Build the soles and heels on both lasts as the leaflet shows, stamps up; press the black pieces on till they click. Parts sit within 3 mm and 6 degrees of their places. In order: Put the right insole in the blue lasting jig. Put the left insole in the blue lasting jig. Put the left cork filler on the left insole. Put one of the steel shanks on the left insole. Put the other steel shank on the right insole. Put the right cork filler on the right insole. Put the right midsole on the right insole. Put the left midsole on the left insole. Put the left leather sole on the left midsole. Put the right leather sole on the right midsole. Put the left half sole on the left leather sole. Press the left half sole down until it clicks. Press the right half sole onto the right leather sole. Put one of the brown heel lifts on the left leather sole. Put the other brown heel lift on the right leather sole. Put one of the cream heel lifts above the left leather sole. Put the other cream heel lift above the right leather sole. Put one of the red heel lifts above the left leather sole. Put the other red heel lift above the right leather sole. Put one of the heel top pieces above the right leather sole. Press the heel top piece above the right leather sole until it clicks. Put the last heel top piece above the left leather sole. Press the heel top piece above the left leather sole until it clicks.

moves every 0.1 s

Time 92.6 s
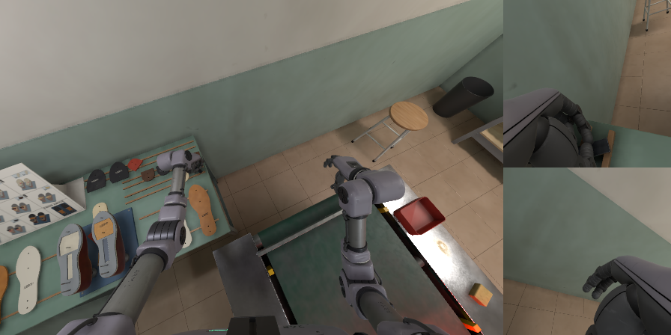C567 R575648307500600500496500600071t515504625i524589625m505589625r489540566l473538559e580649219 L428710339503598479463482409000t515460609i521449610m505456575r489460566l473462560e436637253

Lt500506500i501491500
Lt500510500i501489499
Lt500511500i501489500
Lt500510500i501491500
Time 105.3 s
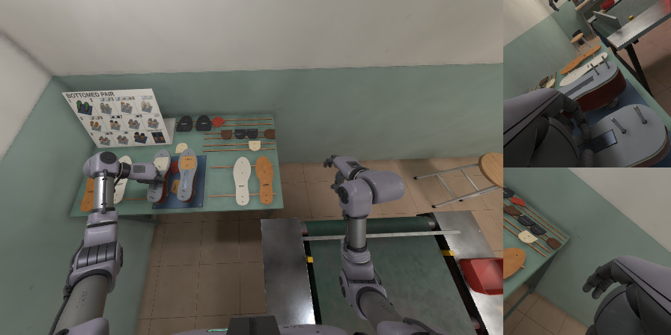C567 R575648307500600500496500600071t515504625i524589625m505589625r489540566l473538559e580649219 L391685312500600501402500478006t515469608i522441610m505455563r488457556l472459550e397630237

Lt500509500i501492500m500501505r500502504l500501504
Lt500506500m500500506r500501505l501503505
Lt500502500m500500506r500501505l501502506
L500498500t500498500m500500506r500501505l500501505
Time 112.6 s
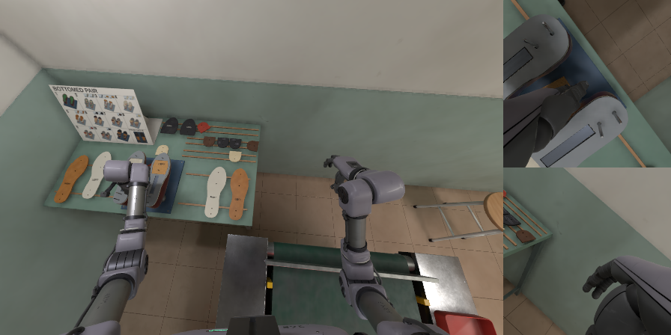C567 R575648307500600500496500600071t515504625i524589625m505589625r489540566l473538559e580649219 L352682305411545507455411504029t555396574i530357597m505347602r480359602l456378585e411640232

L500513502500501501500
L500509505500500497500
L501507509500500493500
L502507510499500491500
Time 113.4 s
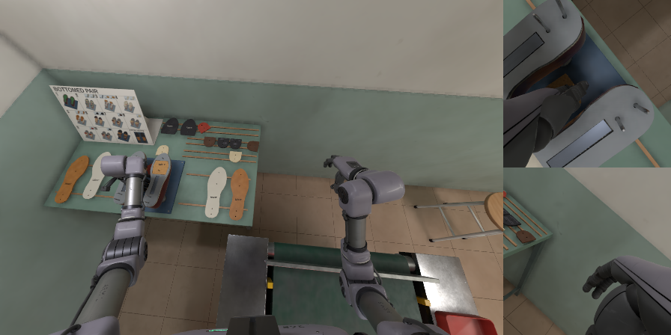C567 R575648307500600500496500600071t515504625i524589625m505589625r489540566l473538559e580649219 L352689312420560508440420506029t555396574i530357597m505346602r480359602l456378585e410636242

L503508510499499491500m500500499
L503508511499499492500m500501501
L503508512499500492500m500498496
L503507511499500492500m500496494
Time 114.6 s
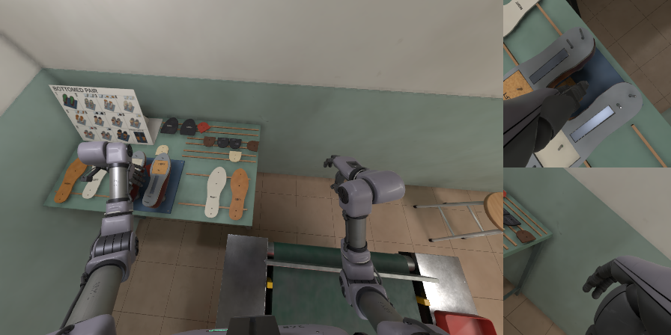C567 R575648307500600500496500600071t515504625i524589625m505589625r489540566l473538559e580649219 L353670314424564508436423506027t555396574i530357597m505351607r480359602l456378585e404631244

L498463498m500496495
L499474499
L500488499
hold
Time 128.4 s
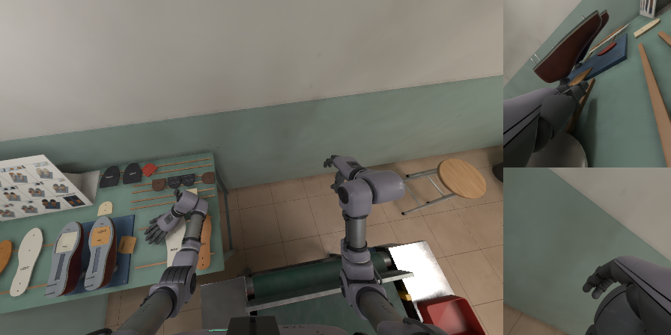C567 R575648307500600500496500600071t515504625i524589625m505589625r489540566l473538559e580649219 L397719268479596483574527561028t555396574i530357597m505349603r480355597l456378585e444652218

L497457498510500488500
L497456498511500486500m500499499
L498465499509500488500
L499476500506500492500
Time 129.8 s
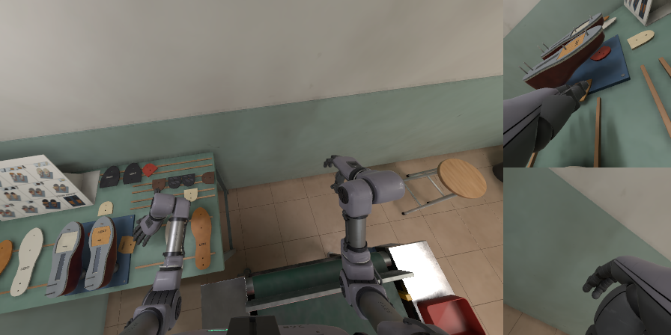C567 R575648307500600500496500600071t515504625i524589625m505589625r489540566l473538559e580649219 L393704268497600498583503556029t555396574i530357597m505346602r480355597l456378585e434652204

L479525501497514505500
L483520501498511504500
L490512500499507503500
L496505500
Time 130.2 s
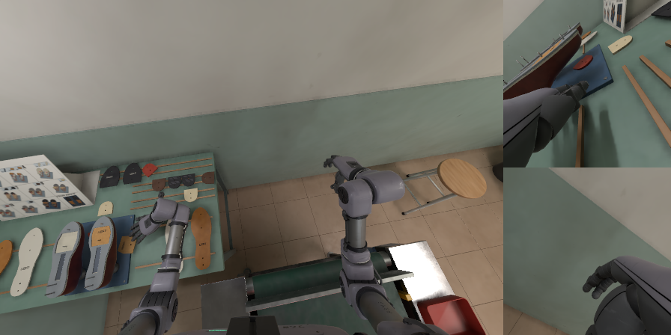C567 R575648307500600500496500600071t515504625i524589625m505589625r489540566l473538559e580649219 L386711269492600496590510543029t555396574i530357597m505346602r480355597l456378585e433652203

hold
hold
hold
L490500495
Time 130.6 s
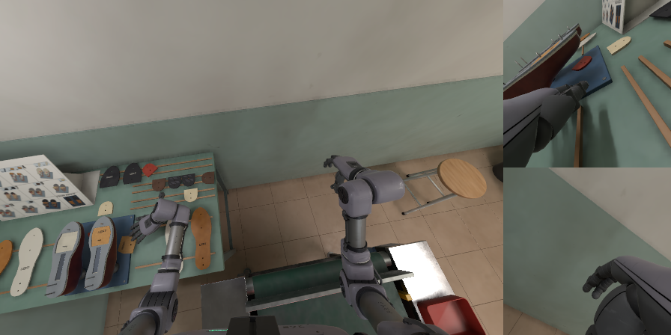C567 R575648307500600500496500600071t515504625i524589625m505589625r489540566l473538559e580649219 L385712269491599496590510542029t555396574i530357597m505346602r480355597l456378585e433652203

L480500491
L476502489
L481505491
L490509495
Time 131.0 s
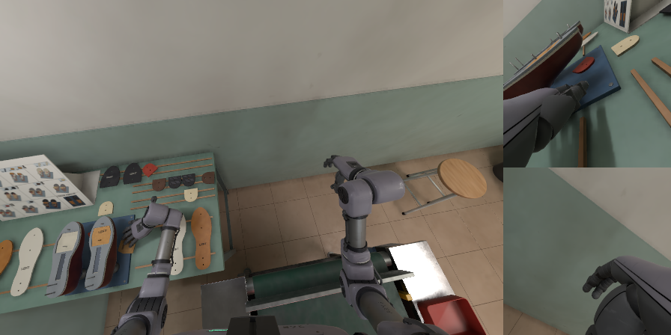C567 R575648307500600500496500600071t515504625i524589625m505589625r489540566l473538559e580649219 L377714265491599496590510542029t555396574i530357597m505346602r480355597l456378585e426650200

L498510498
L507507502
L514505503
L518505503m500503504
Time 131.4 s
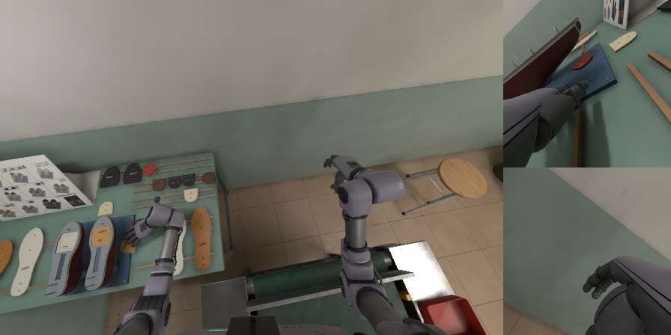C567 R575648307500600500496500600071t515504625i524589625m505589625r489540566l473538559e580649219 L379716265490599495590511541031t555396574i530357597m505343598r480354596l456378585e428651201

L518506502m500504505r500501501
L517507502
L518507502r500503503
L520506502m500506508
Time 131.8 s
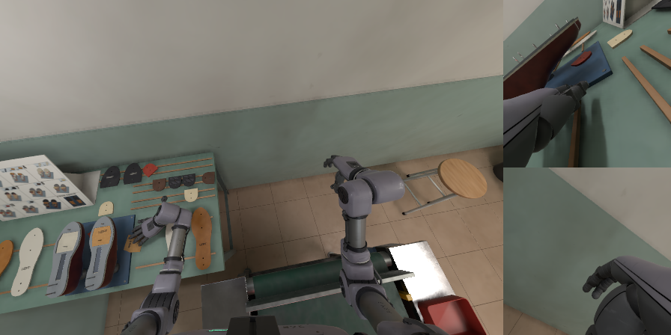C567 R575648307500600500496500600071t515504625i524589625m505589625r489540566l473538559e580649219 L385717266489599495590513541032t555396574i530357597m505341595r480354595l456378585e434652202

L521506502r500503504
L522504503m500508509r500503503
L522502504m500509510r500502503
L517494503m500508510
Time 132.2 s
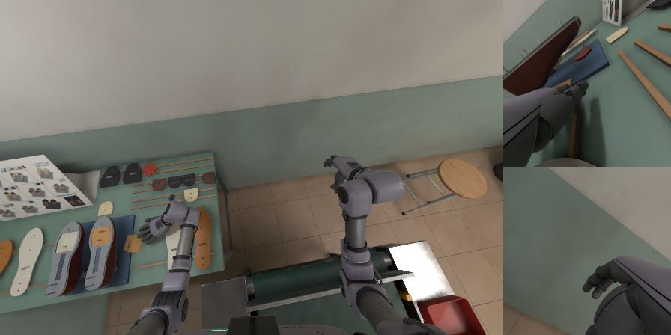C567 R575648307500600500496500600071t515504625i524589625m505589625r489540566l473538559e580649219 L394718268489599495590512542030t555396574i530356596m505345600r480357599l456378585e440652204

L510483501502500496500m500509510r500499499
L503471500502500494500m500507507r500499498
L498464500503500493500m500499498
L498468500503500493500m500494494r500499499
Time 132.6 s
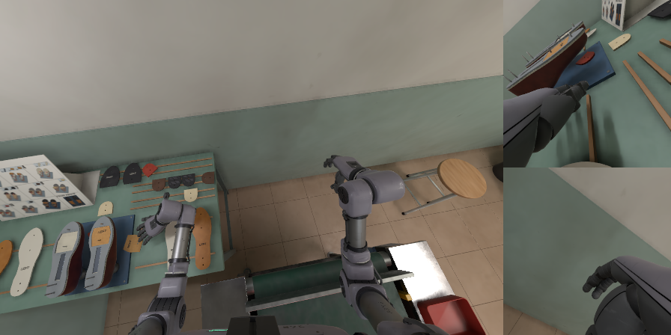C567 R575648307500600500496500600071t515504625i524589625m505589625r489540566l473538559e580649219 L395705268497600499591504542027t555396574i530357597m505351607r480356598l456378585e439652200

L499477499502500495500m500494494
L501488499
L501496500
hold
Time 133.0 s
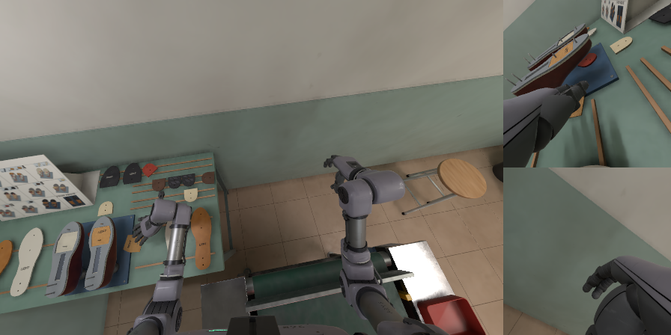C567 R575648307500600500496500600071t515504625i524589625m505589625r489540566l473538559e580649219 L396701268500600500591500542029t555396574i530357597m505347602r480355598l456378585e436652198

hold
L488502494502502496500
L477504488503505493500
L470505484503506492500
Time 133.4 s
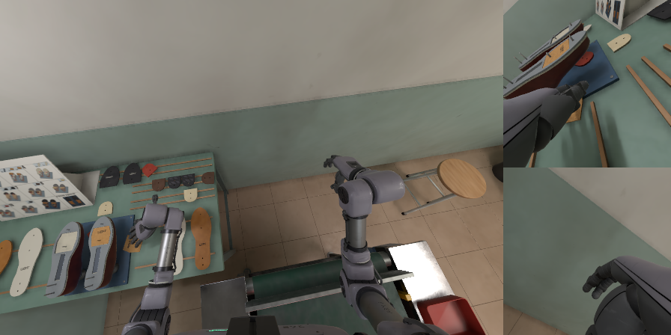C567 R575648307500600500496500600071t515504625i524589625m505589625r489540566l473538559e580649219 L390702265506600502592494538029t555396574i530357597m505347602r480355598l456378585e429651194

L470507486503506493500
L473509490502504495500
L477511493
L485512496
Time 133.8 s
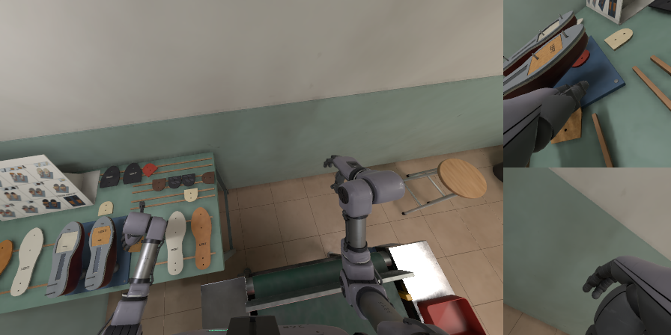C567 R575648307500600500496500600071t515504625i524589625m505589625r489540566l473538559e580649219 L380706261512599504593487533029t555396574i530357597m505347602r480355598l456378585e414645187

L493512498
L504508501
L512503502
L516500503
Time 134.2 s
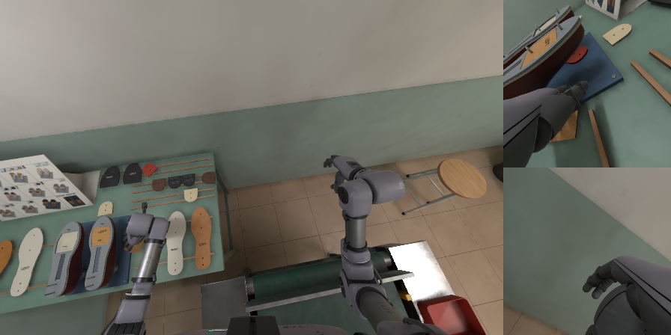C567 R575648307500600500496500600071t515504625i524589625m505589625r489540566l473538559e580649219 L381709261512599504593487533029t555396574i530357597m505347602r480355598l456378585e416646187

L516500503
L515501503
L513502502
L510505501
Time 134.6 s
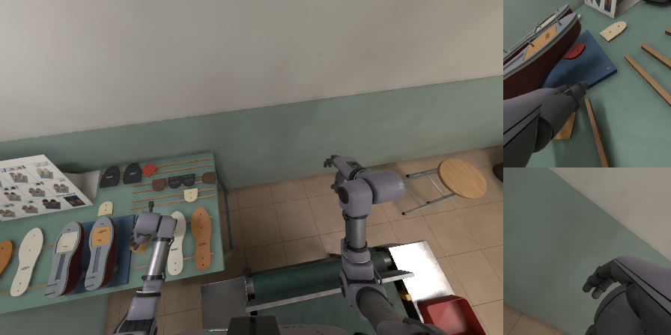C567 R575648307500600500496500600071t515504625i524589625m505589625r489540566l473538559e580649219 L387709262512599504593487533029t555396574i530357597m505346602r480355598l456378585e422648188

L508506501
L508505501
L510503501
L513502502
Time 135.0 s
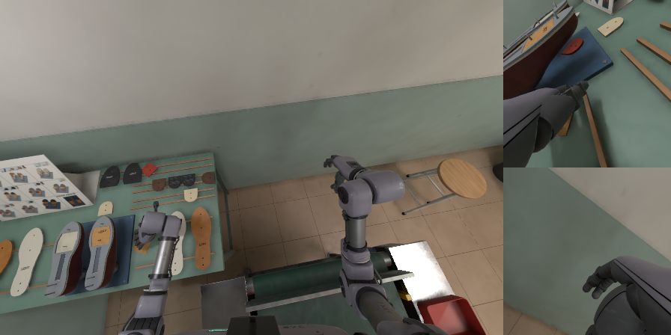C567 R575648307500600500496500600071t515504625i524589625m505589625r489540566l473538559e580649219 L390711262512599504593487533029t555396574i530357597m505346601r480355598l456378585e426649189

L512498502
L508488501499500503500
L502478500498500506500
L500476500497500508500
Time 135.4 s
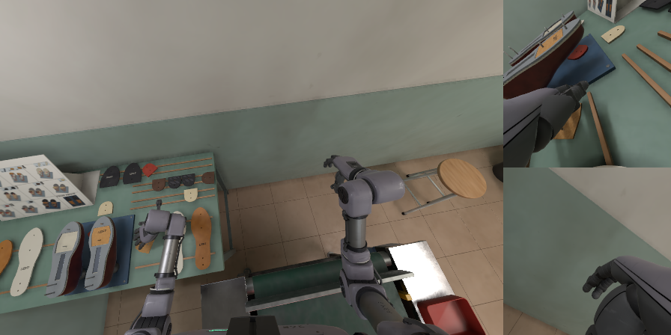C567 R575648307500600500496500600071t515504625i524589625m505589625r489540566l473538559e580649219 L393705263506600502594493534029t555396574i530357597m505346602r480355598l456378585e431650190

L500479501497500508500
L501489501
L501496500
hold
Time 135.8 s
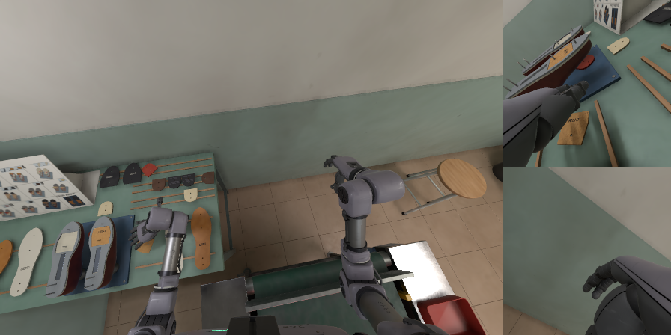C567 R575648307500600500496500600071t515504625i524589625m505589625r489540566l473538559e580649219 L393701263501600500594499534029t555396574i530357597m505346602r480355598l456378585e434651191

hold
L500501500
Lt510507504i499504506m500503503r500501501
L500500500500500501500t523531519i498512513m500513511r503525518l502507507
Lt515561537i497528522m500529519r507570520l509542519
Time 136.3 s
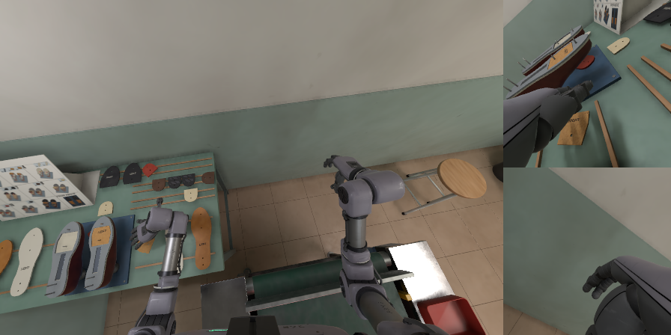C567 R575648307500600500496500600071t515504625i524589625m505589625r489540566l473538559e580649219 L393701263500600500594500534033t566405580i530362603m505351606r481361603l456380587e434651191

Lt482584545i497527519m500536517r508596485l516576500
Lt443586531m500528510r506575451l514571471
Lm500518505r502533451l508540460
Li499507503m500509502
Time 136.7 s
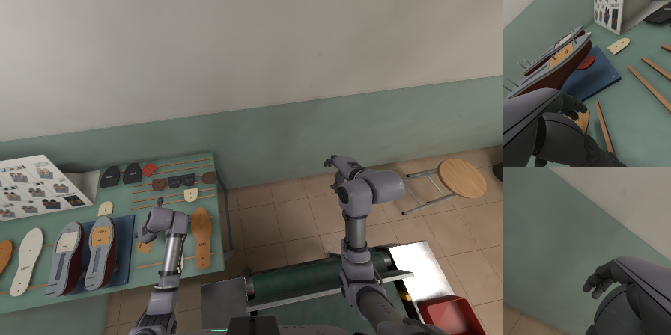C567 R575648307500600500496500600071t515504625i524589625m505589625r489540566l473538559e580649219 L394701263500600500594500534096t529501626i527388622m505388624r489460573l473461571e434651191

Lt488510498i499506503r500500493
Lt493505498l500500495
Lt496499500i499505502m500501500
L501493504500503500500t498494501i499509502m500505501
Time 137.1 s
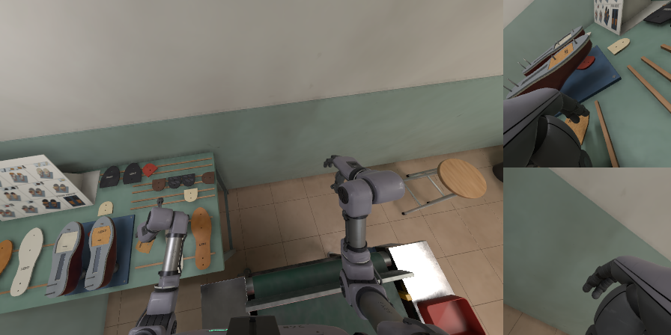C567 R575648307500600500496500600071t515504625i524589625m505589625r489540566l473538559e580649219 L394701263500600500594500534096t516511623i526394624m505393625r489460566l473463561e434651191

L503484510500506500500t499490501i499511501m500508500l500500499
L505471518500511500500t500489501i499511500m500510500
L508461525500515500500t500491500i499509499m500511500
L509457526500517500500i499509500m500511500
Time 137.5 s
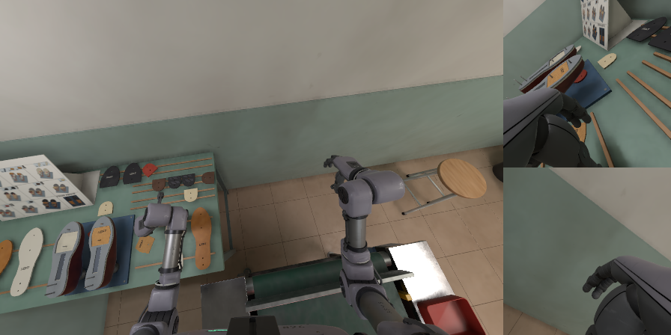C567 R575648307500600500496500600071t515504625i524589625m505589625r489540566l473538559e580649219 L395690269500600500598500519077t515499626i525409625m505404625r489460566l473463560e435651194

L508461524500515500500t500500499i500504500m500511500
L505471517500512500500t499513498i500503500m500505500
L504479513500509500500t500506500m500501500
L502489507t500493500i500503500m500501500r500500499l500500499
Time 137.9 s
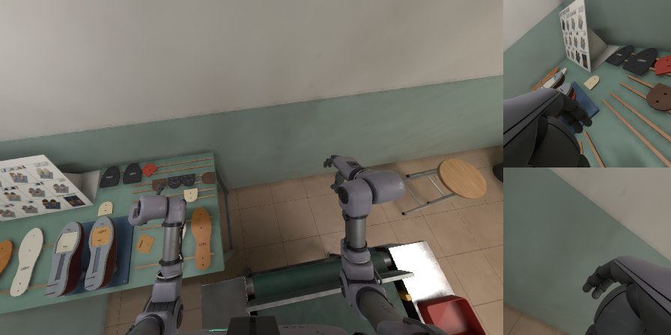C567 R575648307500600500496500600071t515504625i524589625m505589625r489540566l473538559e580649219 L398677277500600500600500501076t515505625i524414625m505413625r489460566l473463560e437652200

Lt500499499i500501500r500500499l500500499
Lt500500499r500500501l500499500
Lt500499499m500501500r500500501l500500501
hold
